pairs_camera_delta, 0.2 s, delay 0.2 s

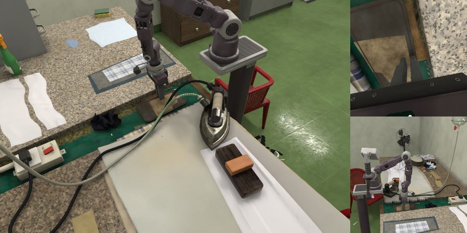R -66 -96 1231, 9 67 74, -50 -61 61, 10. Camera 819, -2 -69 -73

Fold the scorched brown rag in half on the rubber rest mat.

position x=+3 y=+5 z=-2 grip=-10
